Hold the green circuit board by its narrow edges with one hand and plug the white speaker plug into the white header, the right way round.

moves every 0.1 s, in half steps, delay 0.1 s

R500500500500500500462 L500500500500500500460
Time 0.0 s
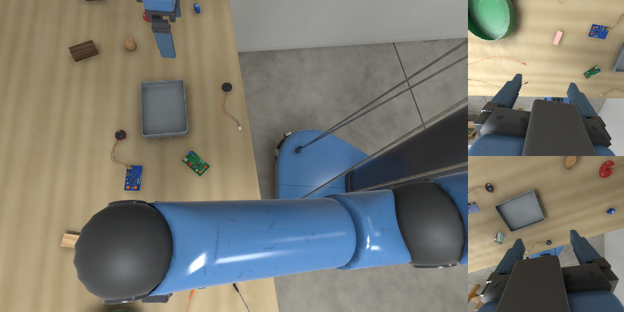C571 R478618355500600500503500600094e556571364 L485618250500600500503500600094e563578257

R502500496500496500500 L500500500500500500460
R503500490500488500500 L500498500500500500460
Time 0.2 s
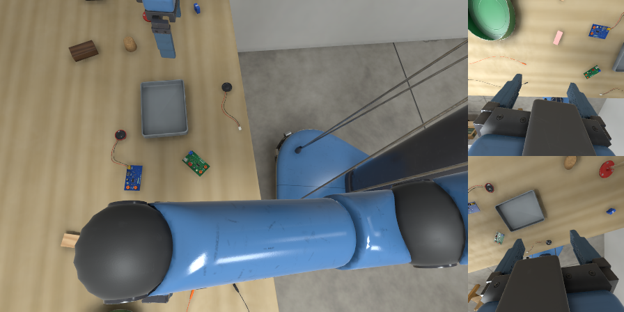C571 R478618355500600500502500600084e556571363 L485618249500600500503500600094e563578257

R505502480500476500500 L500498502500502500500
R509504467500462500500 L500500502500506500500
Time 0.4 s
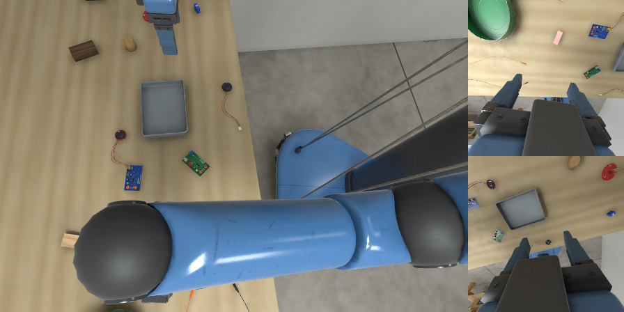C571 R478619353500600500493500600056e557571363 L485618250500600500504500600082e562578257

R514508453500446500500 L502502504500514500460
R516510443500432500500 L502502506500524500460
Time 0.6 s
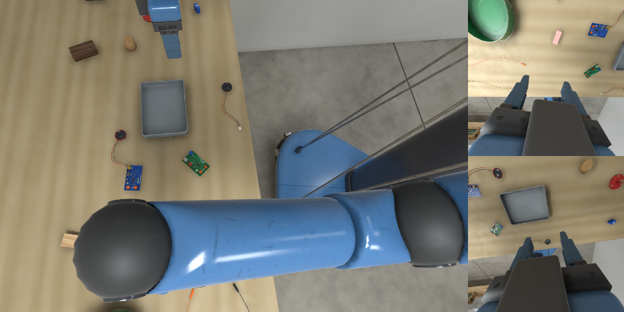C571 R480620348500600500473500596056e558572361 L485619250500600500509500600053e563578258

R517510437500424500500 L499502510500532500473
R517508433500422500500 L499504512500540500500
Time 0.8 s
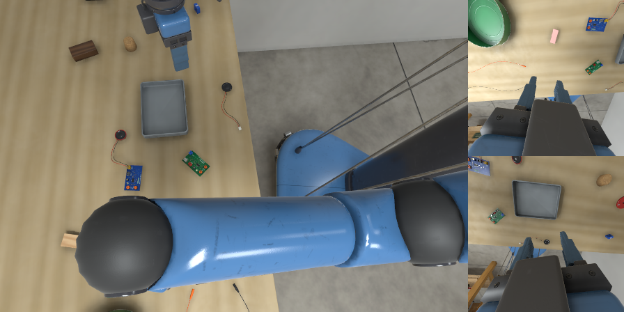C571 R481621340500600500446500584056e559572358 L485619251500600500521500598026e563578258

R519510433500420500500 L499506512500546500500
R519512433500420500500 L501506514500546500500
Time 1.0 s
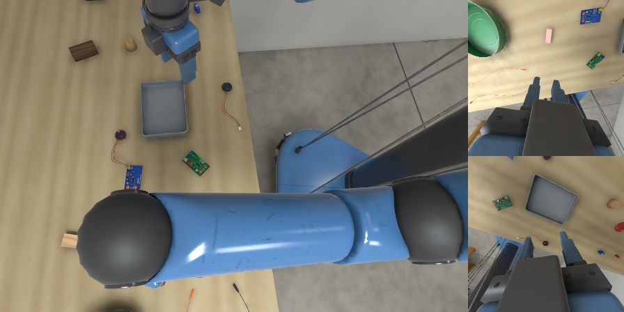C571 R483622333500600500423500564056e560572355 L485620252500600500538500592026e563578258

R519514433498420500500 L501506514500546500500
R517514433498418500500 L501506514500548500500
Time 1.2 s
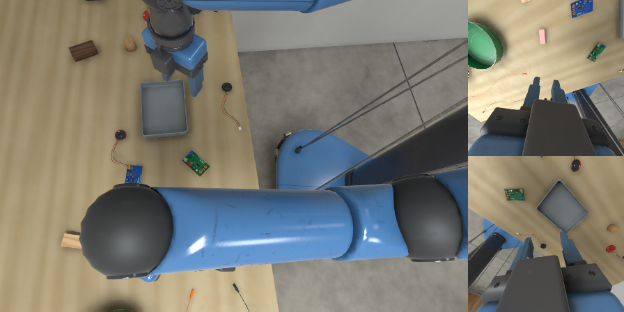C571 R486624325500600500407500537056e561572352 L485620254500600500554500584026e563578259

R517518433500420500500 L499504514500548500500
R517522433500420500500 L499504514500548500500
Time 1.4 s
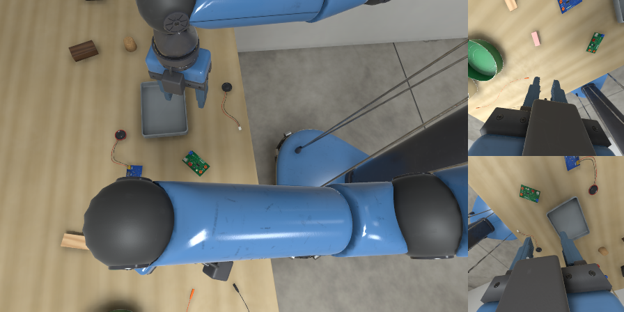C571 R487626318500600500400500506056e561572348 L485621256500600500569500572026e563578260

R519528433500420500500 L499506514500548500500
R519532433500420500500 L499506514500546500500
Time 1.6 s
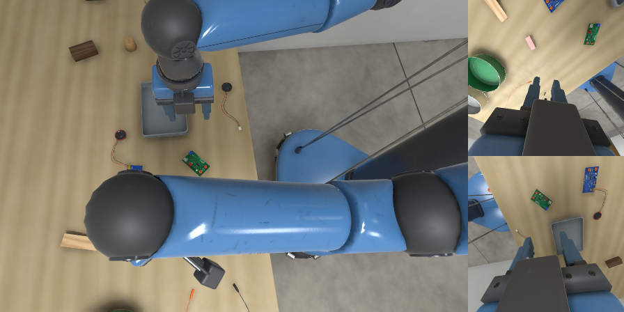C571 R490629310500600501403500475056e561571345 L485622257500600500581500558026e563578260

R517538439498426500500 L499504514500546500500
R514544447498436500500 L501504514502546500500
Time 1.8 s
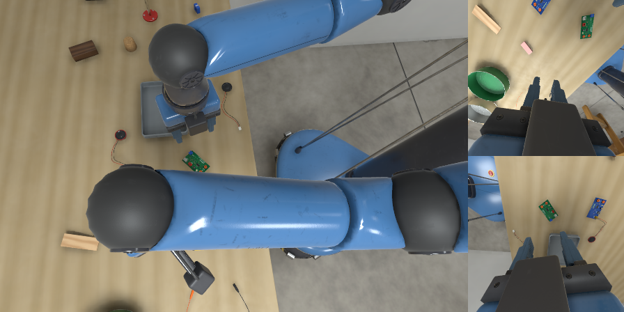C571 R491633303501600500414501448056e561569342 L485622259500600500591500542026e563578261

R511542459500450502500 L501504514502540500500
R508536471500464502500 L499504510500532500500
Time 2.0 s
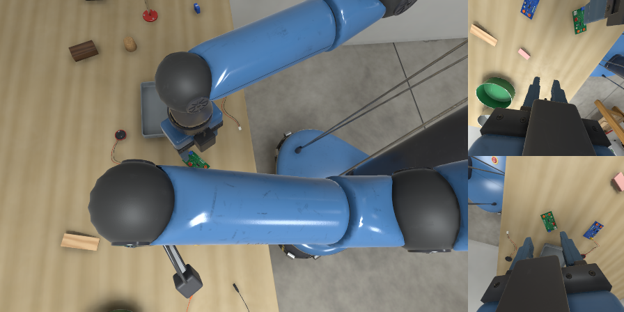C571 R493638298500600501427501432056e561568339 L485623260500600500596500527026e563578261

R505528482498480500500 L499502508500524500500
R502518494498492500500 L500500506500516500500
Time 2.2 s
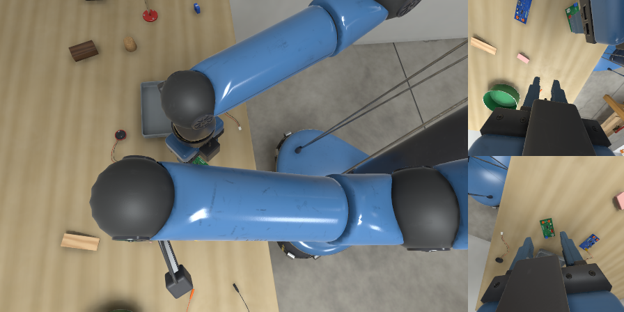C571 R493642296500600500433500426056e560566337 L484623261500600500598500518026e563578262

R500508498 L500500504500508500500
R500502500
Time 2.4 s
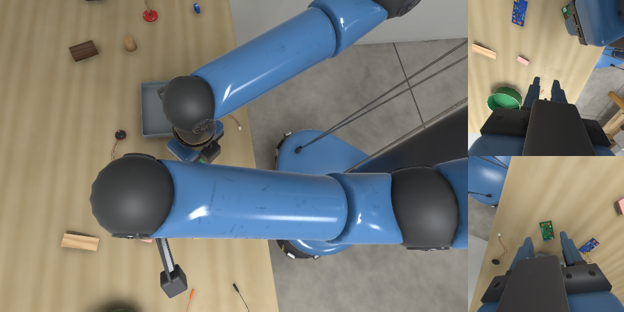C571 R493643296500600500434500425056e560566337 L484623262500600500599500514026e563578262

L502500500
hold
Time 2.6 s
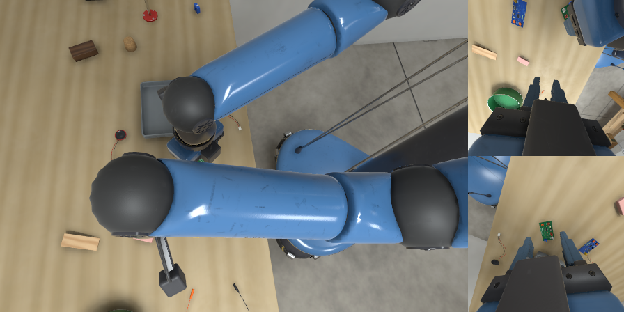C571 R493643296500600500434500425056e560566337 L484623262500600500599500514026e563578262

hold
hold
R500502500 L500500500
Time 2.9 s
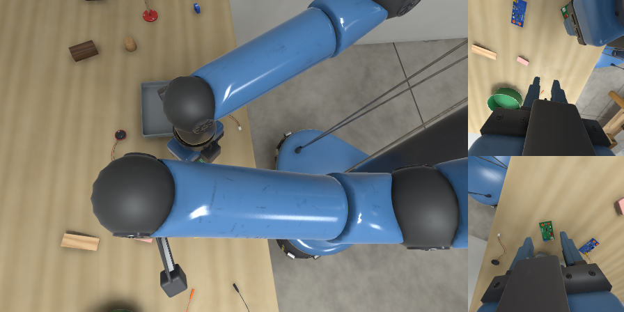C571 R493643296500600500434500425056e560566337 L484623262500600500599500514026e563578262

R500512500e500510500 L500510500e500512500
R500526500e500528500 L500528500e500530500
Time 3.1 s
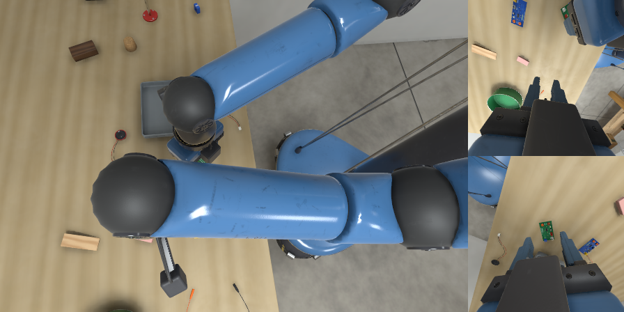C571 R493643296500600500434500425056e560567337 L484624262500600500599500514026e563579262

R500540500e500540500 L500540500e502540500
R500544500e500540500 L500544500e502542500
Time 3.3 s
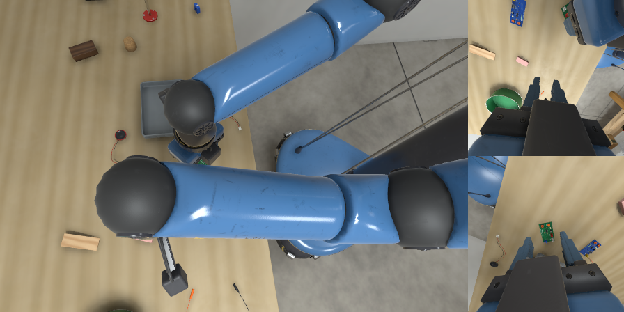C571 R493647296500600500434500425056e560571337 L485628262500600500599500514026e563584262

R500542500e500538500 L500542500e502540500
R500530500e502538500 L500530500e500538500
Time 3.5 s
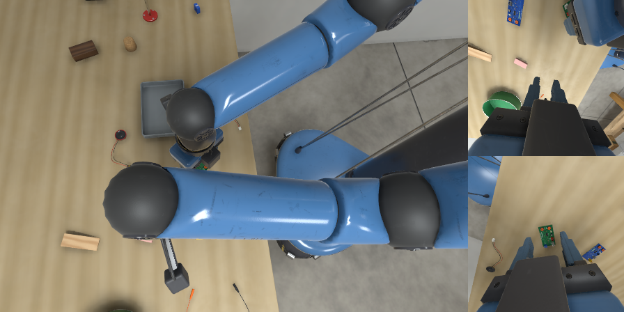C571 R493653296500600500434500425056e559576337 L484633262500600500599500514026e563588262

R500512500e502524500 L500512500e500522500
hold
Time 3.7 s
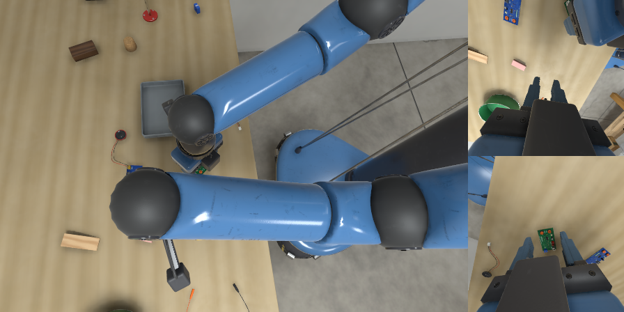C571 R493655296500600500434500425056e560579337 L484636261500600500599500514026e563591262

hold
hold
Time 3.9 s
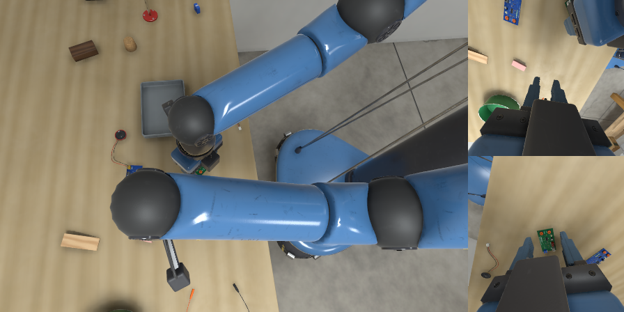C571 R493655296500600500434500425056e560579337 L484636261500600500599500514026e563591262

hold
hold
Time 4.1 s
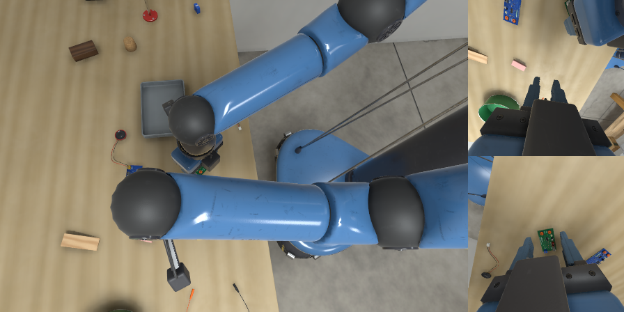C571 R493655296500600500434500425056e560579337 L484636261500600500599500514026e563591262

R500504500
R502508500500498500500
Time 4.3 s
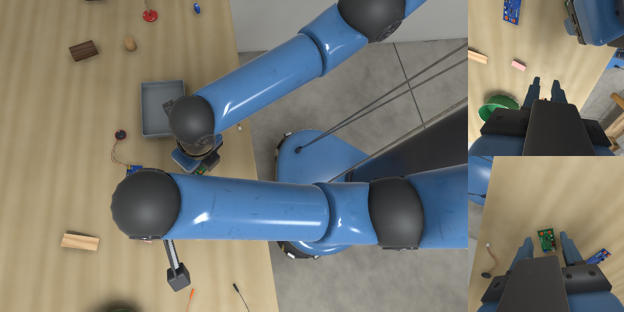C571 R493656296500600500434500425056e560579337 L484636261500600500599500514026e563591262

R502508498
R502510498
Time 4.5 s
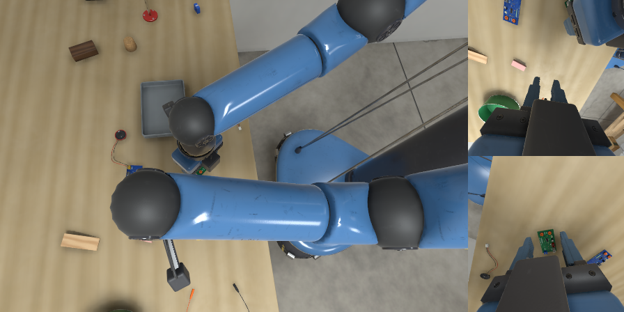C571 R493657296500600500434500425056e559578337 L484636261500600500599500514026e563591262

R500510500
R500510500
